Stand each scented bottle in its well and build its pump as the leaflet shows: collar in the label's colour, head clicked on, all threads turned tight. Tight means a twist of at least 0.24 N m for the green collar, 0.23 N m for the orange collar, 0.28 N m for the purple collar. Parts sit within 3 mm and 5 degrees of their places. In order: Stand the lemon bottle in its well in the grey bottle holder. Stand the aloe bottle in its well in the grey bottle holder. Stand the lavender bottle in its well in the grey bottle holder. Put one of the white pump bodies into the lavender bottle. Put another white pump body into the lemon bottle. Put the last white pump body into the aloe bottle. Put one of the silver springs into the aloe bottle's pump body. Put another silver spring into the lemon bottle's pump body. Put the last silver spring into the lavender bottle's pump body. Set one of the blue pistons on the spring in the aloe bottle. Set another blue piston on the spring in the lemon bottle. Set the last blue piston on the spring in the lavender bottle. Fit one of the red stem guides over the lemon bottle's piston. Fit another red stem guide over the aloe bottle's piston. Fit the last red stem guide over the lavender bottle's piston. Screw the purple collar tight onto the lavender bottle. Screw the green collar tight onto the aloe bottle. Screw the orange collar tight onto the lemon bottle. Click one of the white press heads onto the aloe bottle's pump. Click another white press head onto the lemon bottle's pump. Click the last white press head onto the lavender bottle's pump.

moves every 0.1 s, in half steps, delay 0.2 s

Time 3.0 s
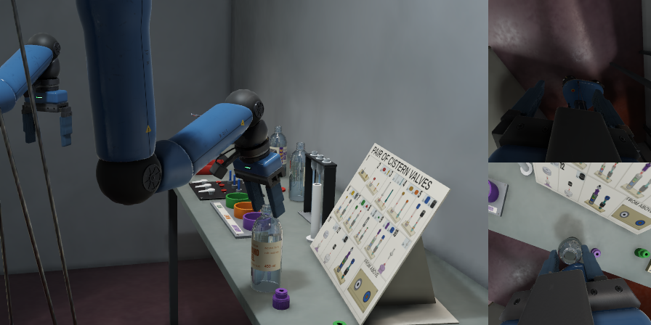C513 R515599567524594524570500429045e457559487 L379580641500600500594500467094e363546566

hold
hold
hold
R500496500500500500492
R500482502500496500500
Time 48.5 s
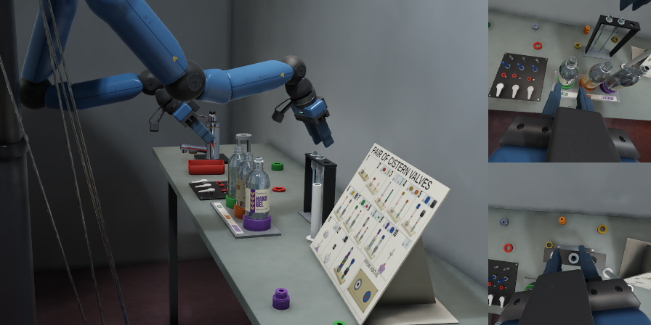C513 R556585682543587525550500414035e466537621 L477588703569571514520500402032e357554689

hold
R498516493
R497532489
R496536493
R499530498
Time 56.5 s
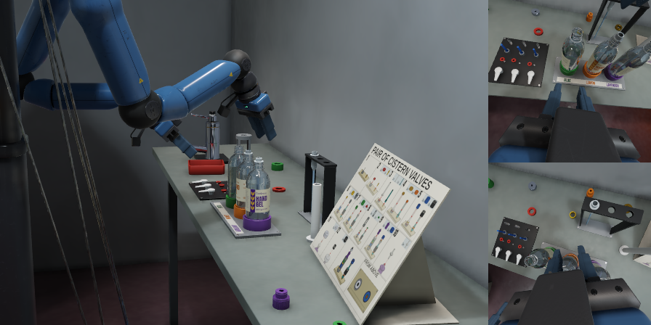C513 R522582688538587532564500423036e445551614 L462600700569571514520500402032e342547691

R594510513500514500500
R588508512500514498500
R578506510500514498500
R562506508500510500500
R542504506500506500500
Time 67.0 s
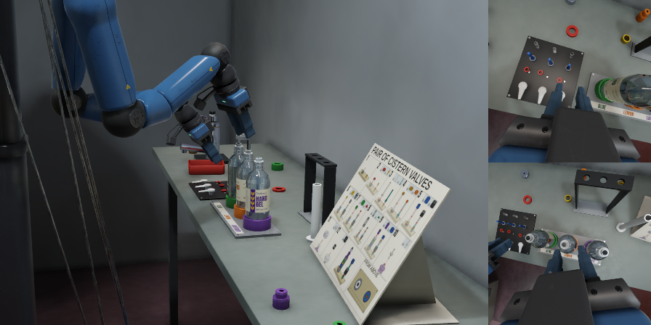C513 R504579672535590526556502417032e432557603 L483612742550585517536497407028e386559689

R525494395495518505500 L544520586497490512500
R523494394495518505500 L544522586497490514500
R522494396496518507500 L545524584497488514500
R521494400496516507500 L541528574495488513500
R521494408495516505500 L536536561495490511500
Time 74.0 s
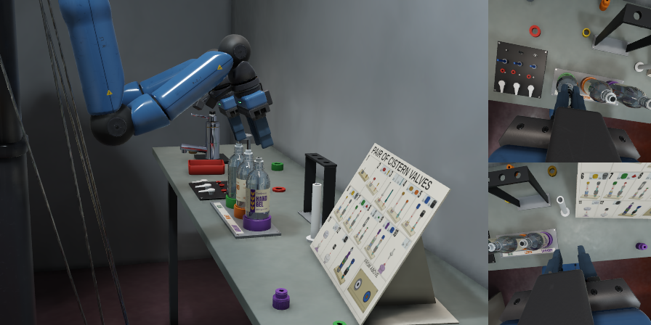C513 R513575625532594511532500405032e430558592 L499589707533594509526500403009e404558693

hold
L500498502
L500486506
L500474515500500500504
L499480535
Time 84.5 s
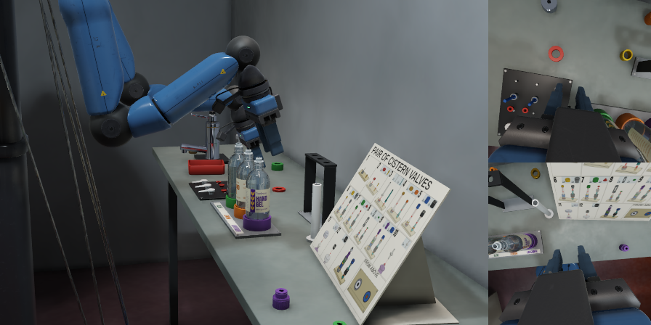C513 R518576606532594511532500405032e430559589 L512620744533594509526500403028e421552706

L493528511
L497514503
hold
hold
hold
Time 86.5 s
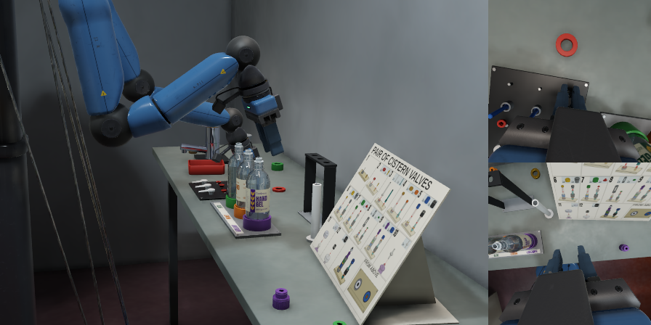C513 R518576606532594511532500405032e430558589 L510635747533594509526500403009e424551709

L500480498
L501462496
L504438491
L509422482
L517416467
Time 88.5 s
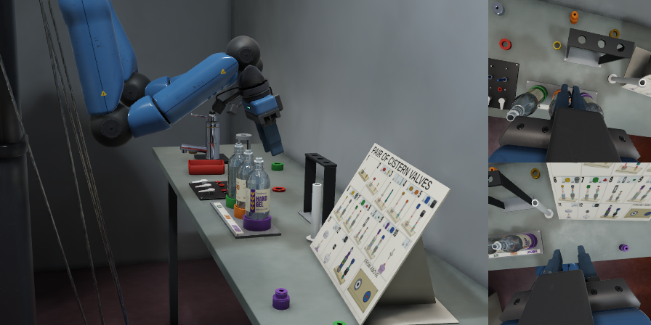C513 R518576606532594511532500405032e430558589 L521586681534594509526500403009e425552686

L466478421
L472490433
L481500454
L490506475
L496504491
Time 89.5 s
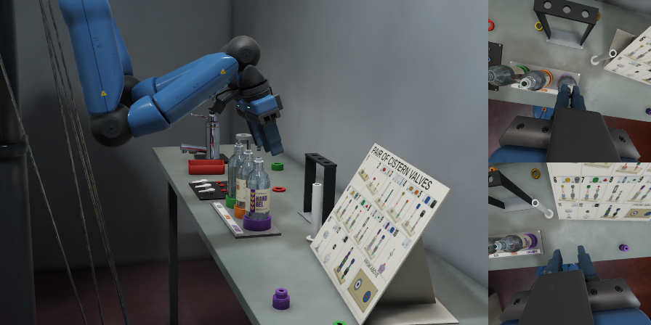C513 R518576606532594511532500405032e430558589 L512582659533594509526500403009e421553680

hold
L500508500
L500518500501500502500
L500522500
L500518500
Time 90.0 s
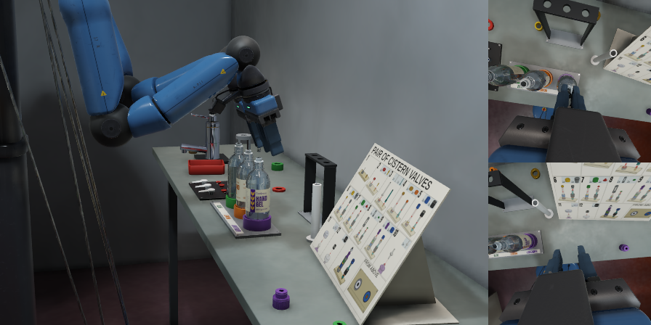C513 R518576606532594511532500405032e430559589 L512584660533594509526500403009e421553680

L500514500
L500510500
hold
hold
hold
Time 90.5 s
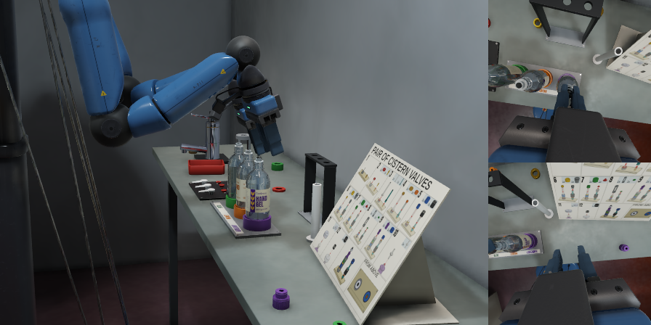C513 R518576606532594511532500405032e430558589 L513588659532594509526501403009e421553680

L500504500
L500508500500500500515
hold
hold
hold
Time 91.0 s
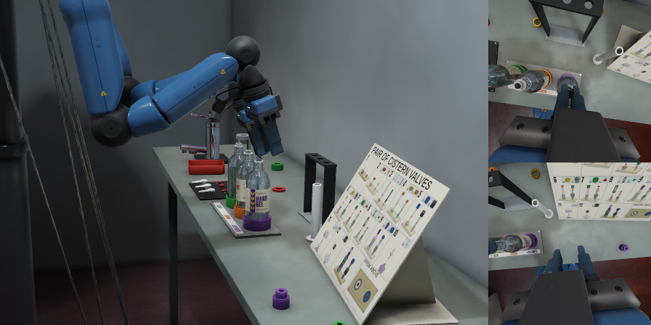C513 R518576606532594511532500405032e430559589 L513589659532594509526501403009e421553680

hold
hold
L500498502
L500484506
L502472517
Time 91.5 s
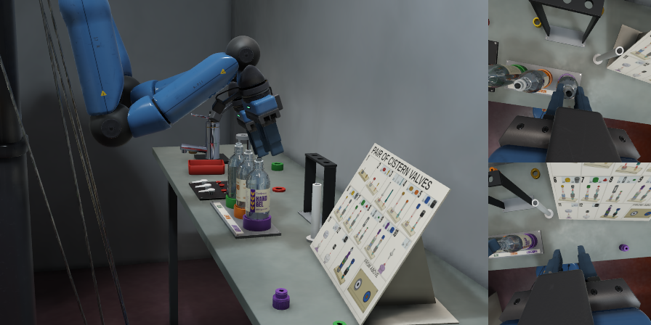C513 R518576606532594511532500405032e430558589 L513589660532594509526501403024e421553680

L505474536
L508486560
L508504581
L507522593
L506532597
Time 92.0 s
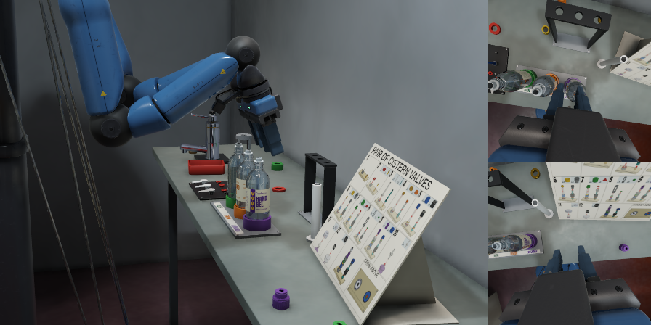C513 R518576606532594511532500405032e430558589 L514585672532594509526500403024e421553684

L504534598
L498534597
L496534596
L492534595
L490534596
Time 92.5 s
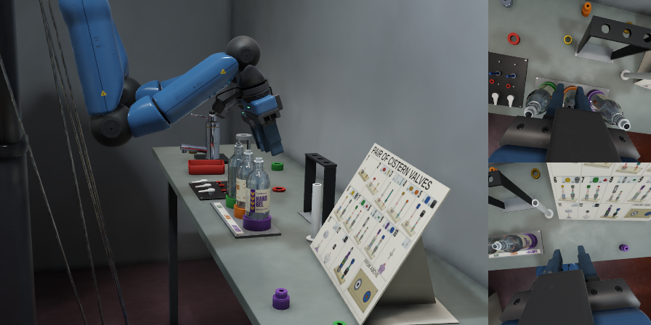C513 R518576606532594511532500405032e430559589 L515594699532594509526500403024e418555692

L486534596
L482532595
L478534594
L476534593
L472534592
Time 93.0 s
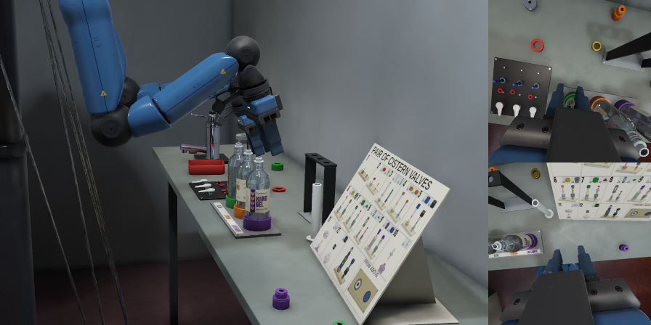C513 R518576606532594511532500405032e430558589 L511604726532594509526500403024e415555699

L469532591
L467532589
L463532590
L459534589
L457534586
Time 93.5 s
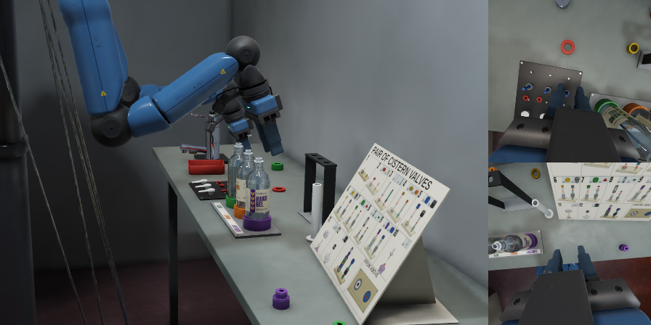C513 R518576606532594511532500405032e430558589 L503613751532594509526500403024e414555706

L457530578
L462524569
L471518548500500500500
L482510530
L492504515
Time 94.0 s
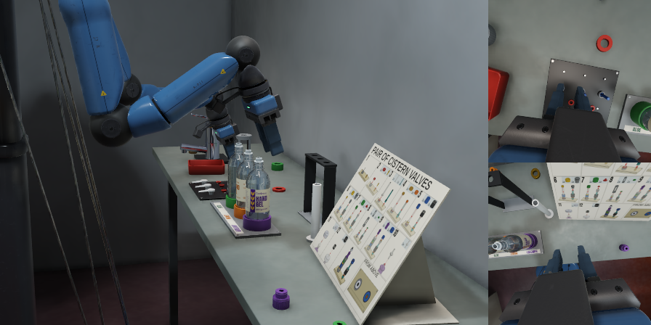C513 R518576606532594511532500405032e430558589 L492621771533594508526500403024e414553713

hold
hold
hold
hold
hold
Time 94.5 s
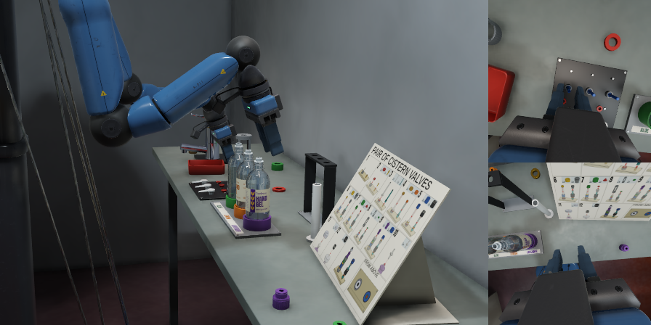C513 R518576606532594511532500405032e430558589 L491622773533594509526500403024e414553714

L500518498
L501536496500500498500
L501538496
L498530500
L500516500
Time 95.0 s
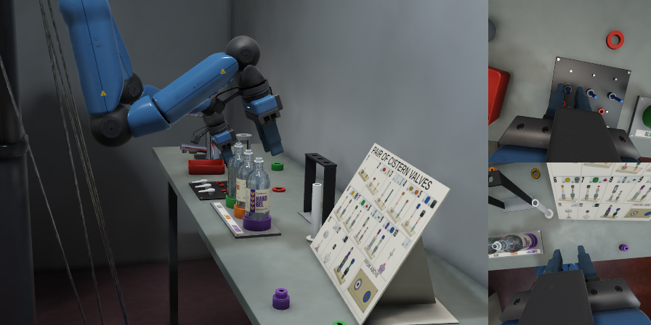C513 R518576606532594511532500405032e430559589 L491628772533594509526500403024e415553715

L500504500
hold
L498498500500500500476
hold
L500500500
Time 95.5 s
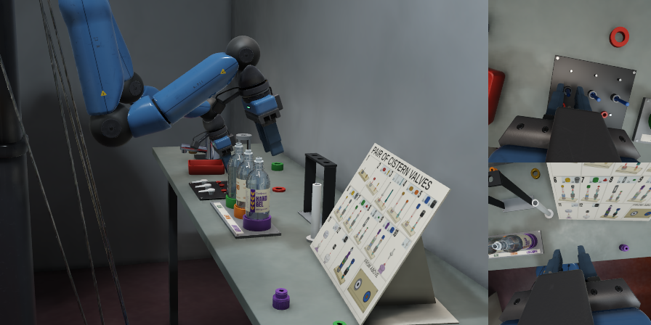C513 R518576606532594511532500405032e430558589 L491630772533594509526500403024e415552715

hold
hold
hold
L500496500
L500482500
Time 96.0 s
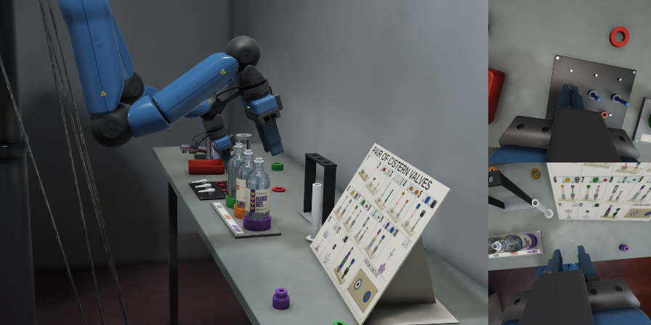C513 R518576606532594511532500405032e430558589 L491630772533594509526500403006e415552715

L500462498
L501440490
L501422482
L502414468
L504416453
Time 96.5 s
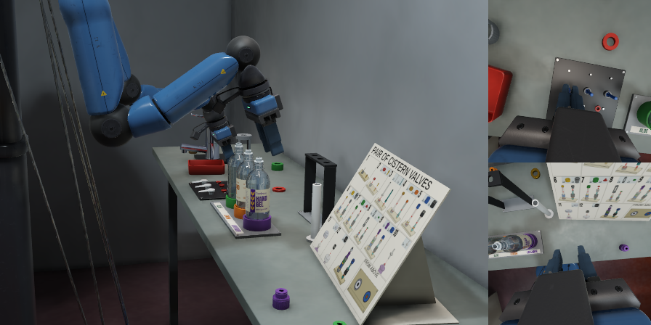C513 R518576606532594511532500405032e430558589 L492617770533594509526500403006e412554712

L507424440
L510434428
L511444418
L510450414
L510452412
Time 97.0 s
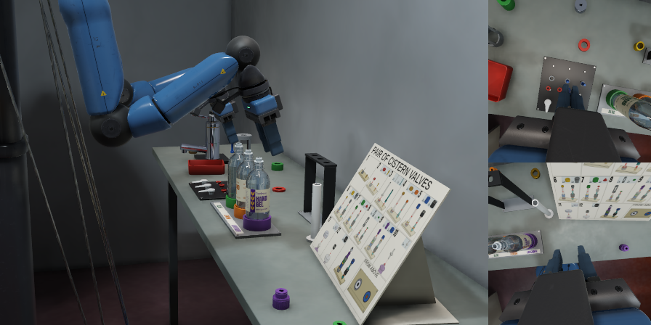C513 R518576606532594511532500405032e430558589 L493597753533594509526501403006e408556704

L511454410
L511456410
L511454410
L510456412
L510458412
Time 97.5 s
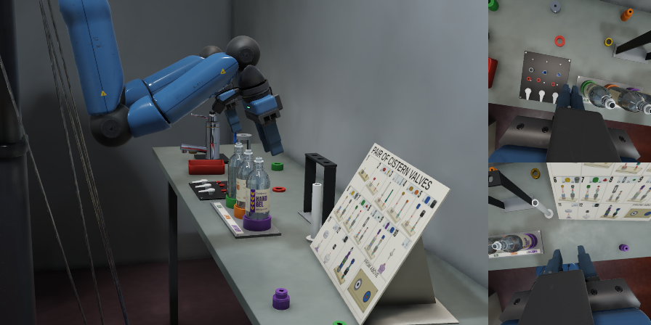C513 R518576606532594511532500405032e430558589 L496584728533594509526501403006e406558697

L510468420
L509480434
L506494454
L503502474
L501502488
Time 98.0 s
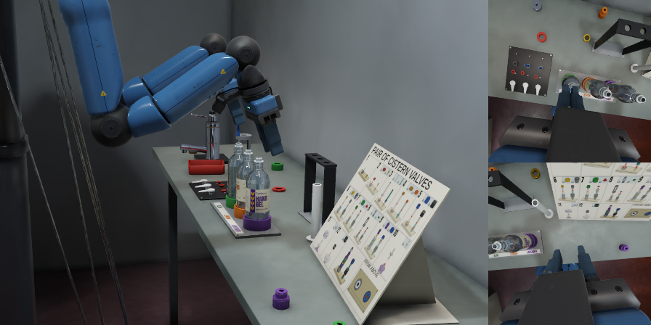C513 R518576606532594511532500405032e430558589 L498577709533594509526500403006e408557694

L500500498
hold
hold
hold
hold
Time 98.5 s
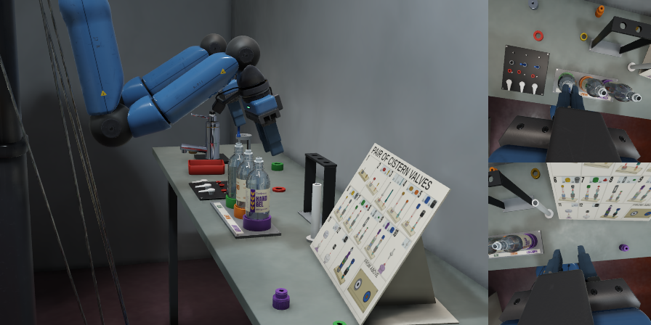C513 R518576606532594511532500405032e430558589 L498578707533594509526500403006e407558693

hold
L500512500
L500524498
L500524498500498502500
L500520500
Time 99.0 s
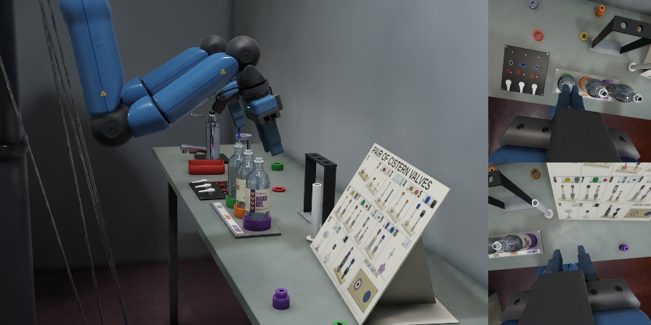C513 R518576606532594511532500405032e430559589 L498580707533594509526500403006e407558693

L500516500500500500500
L498514500
hold
L500508500
hold
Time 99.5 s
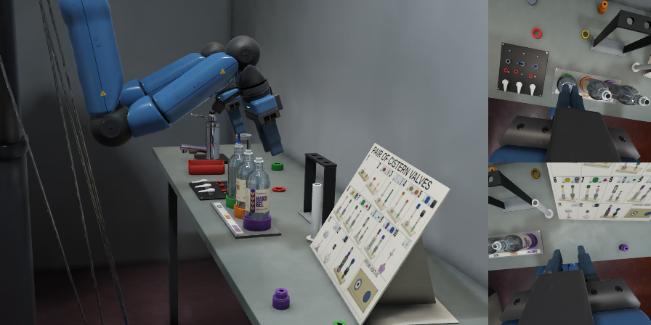C513 R518575606532594511532500405032e430558589 L498584707533594509527500404006e405558693

hold
L500518500
L500526500
L500526500
L500518500500500502516
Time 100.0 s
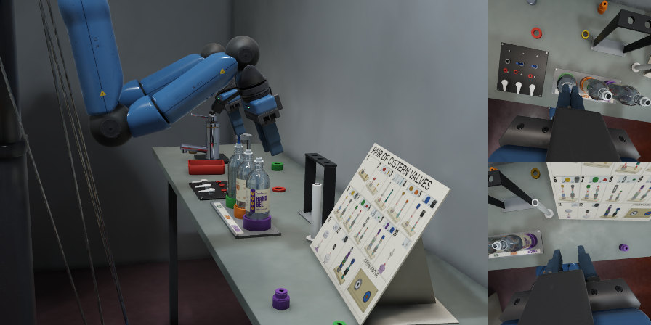C513 R518575605532594511532500405032e430558589 L498585707533594509527500404006e405558693

hold
hold
hold
hold
hold
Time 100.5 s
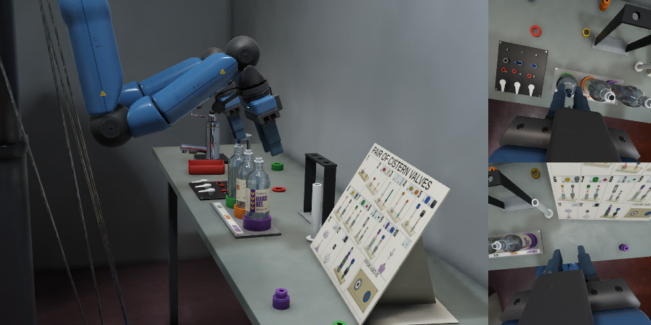C513 R518576606532594511532500405032e430559589 L499588707533594509527500404022e404558693

L498494500
L498478500
L497462503500500500504
L487456517
L473462532
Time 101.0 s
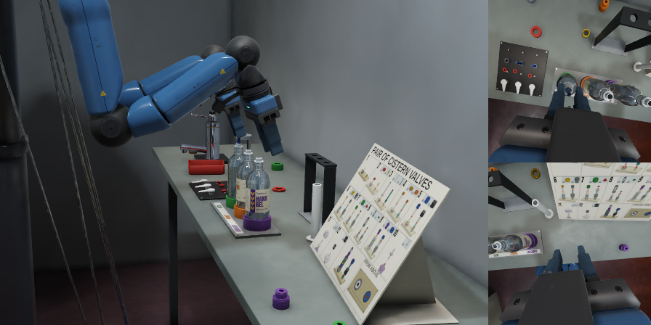C513 R518575606532594511532500405032e430558589 L498583707533594509527500404022e405558693

L457490549
L445520560
L446546567
L454562569
L469572573
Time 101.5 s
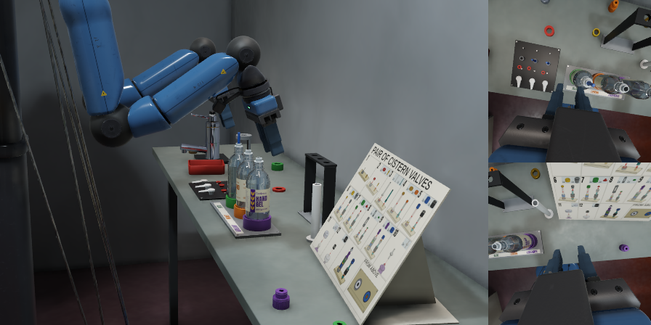C513 R518575606532594511532500405032e430559589 L487584721533594509526500404026e397559694

L487572575
L506572576
L522570576
L534568577
L543564575
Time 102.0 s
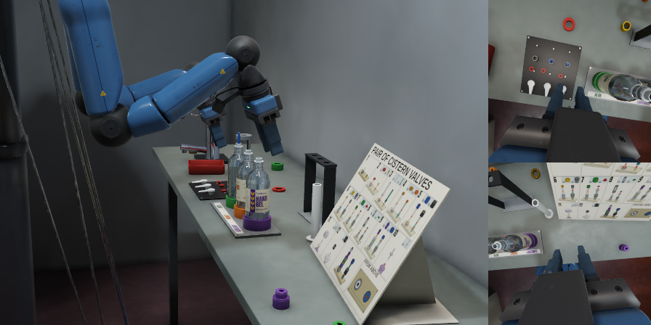C513 R518576606532594511532500405032e430559589 L485604742532594509526500404026e397559696

L541562564
L535558550
L525546533
L514530518
L507512506
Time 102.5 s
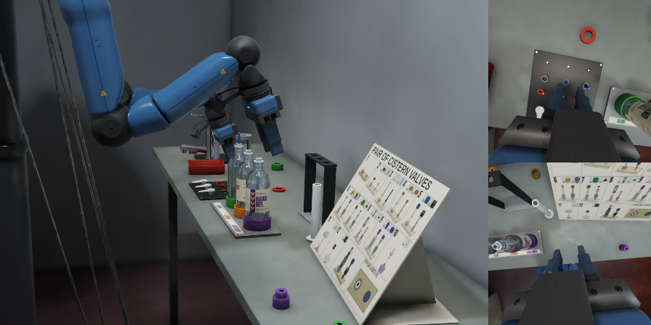C513 R518576606532594511532500405032e430559589 L494620757532594509527500404026e410556706

L502502500
hold
hold
hold
hold
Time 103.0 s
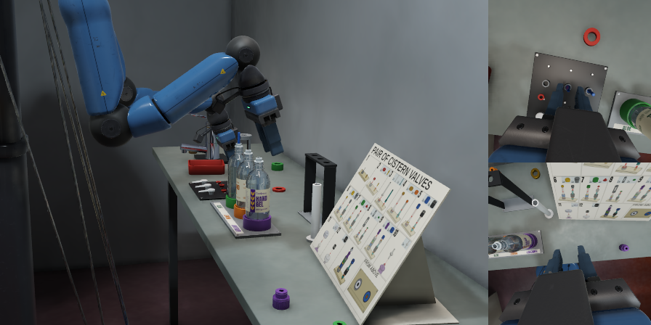C513 R518576606532594511532500405032e430558589 L495622758533594509527500404026e411555707

L502516500500502500500
L502534500
L502536500
L500528500
L500516500
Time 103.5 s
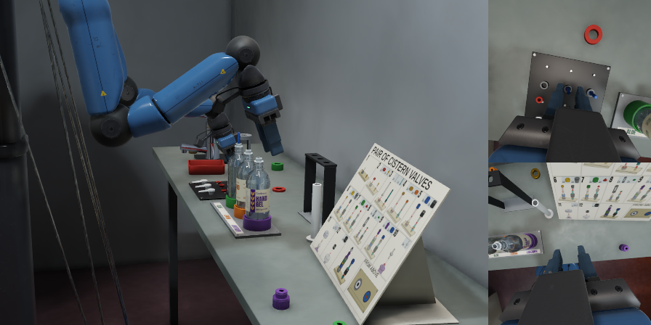C513 R518576606532594511532500405032e430559589 L495628758533594509526500403026e413555708

hold
hold
L498500500500500498474
L498500500
hold
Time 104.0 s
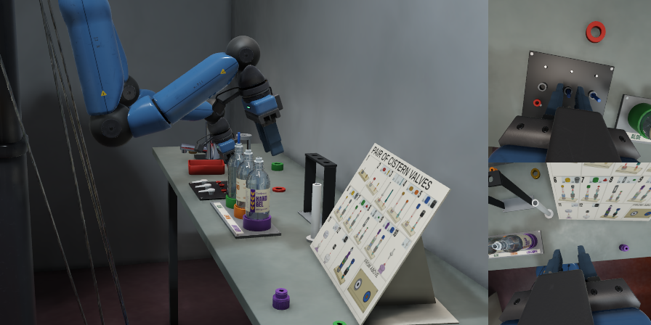C513 R518576606532594511532500405032e430558589 L495630758533594509526500403026e413555708

hold
hold
hold
L500496498
L500482498
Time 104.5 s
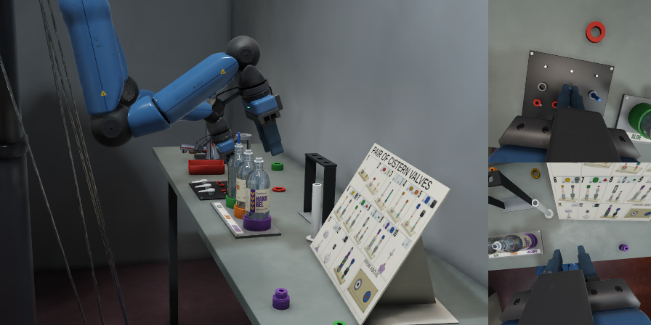C513 R518576606532594511532500405032e430558589 L495630758533594509526500403006e413555708

L503466495
L513448483498502500500
L523436467498504500500
L535436451500506500500
L545442437500506502500
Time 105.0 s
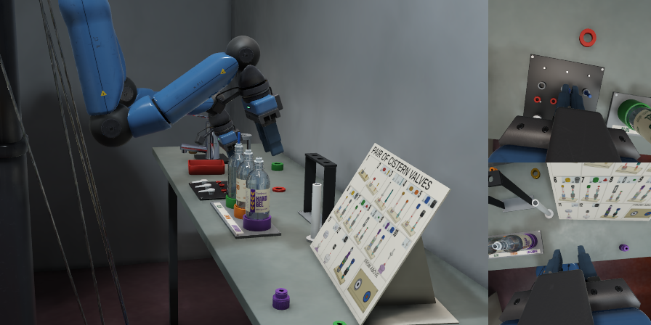C513 R518576606532594511532500405032e430558589 L498619754534594508524500403006e412555706

L548448432500508502500
L549450428500508500500
L546450425500508500500
L538450423498508500500
L529448419498508500500
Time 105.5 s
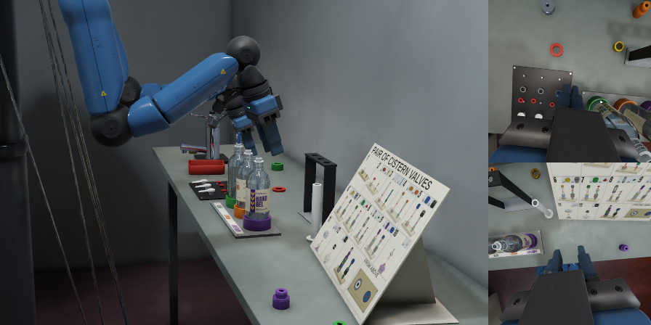C513 R518576606532594511532500405032e430559589 L510604735533594506518501402006e417554702

L519448418500508500500
L507448415500508500500
L497450415498508500500
L486452416498508500500
L480452416500508500500
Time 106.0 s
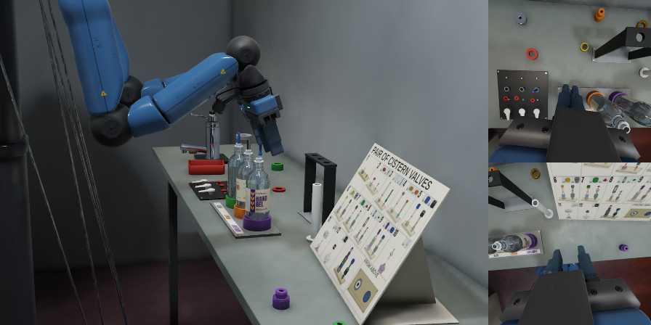C513 R518576606532594511532500405032e430558589 L514590712534594504510500401006e418555696

L474452415500508500500
L472454416500508500500
L473466427500508500500
L476480438498508501500
L484492457498506501500
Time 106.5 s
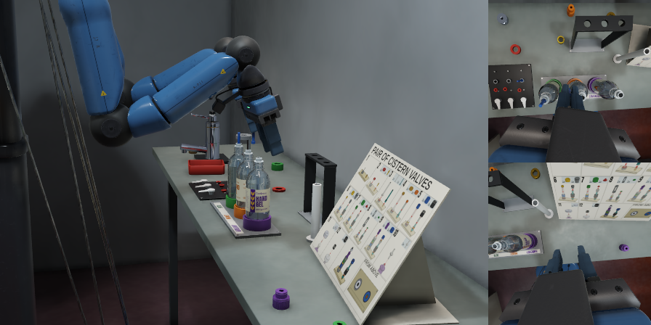C513 R518576606532594511532500405032e430558589 L507578690535594502503501400006e414556691

L492500475500504500500
L496504491
L499502498
hold
hold
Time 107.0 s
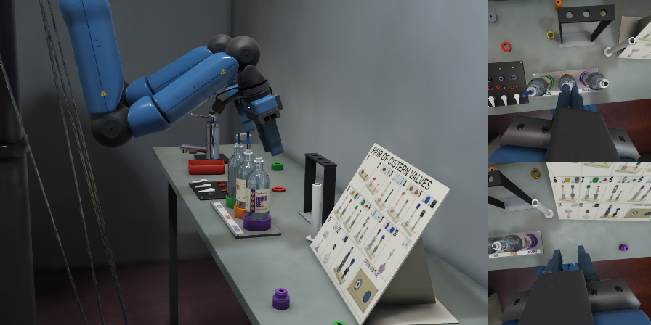C513 R518576606532594511532500405032e430558589 L505577683534594500500500400006e413556689

hold
hold
hold
L500512500
L500524500
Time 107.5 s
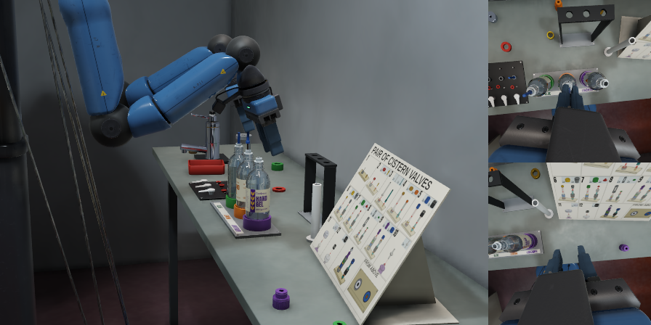C513 R518576606532594511532500405032e430558589 L505577683534594500500500400006e413556689

L500524500
L500520500
L500516500
L500514500
L500512500
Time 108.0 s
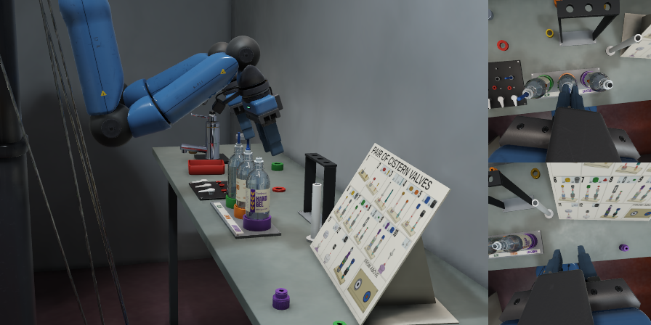C513 R518575606532594511532500405032e430558589 L505583683535594500500500400006e411557689

hold
hold
L500514500
L500520500
L500524500
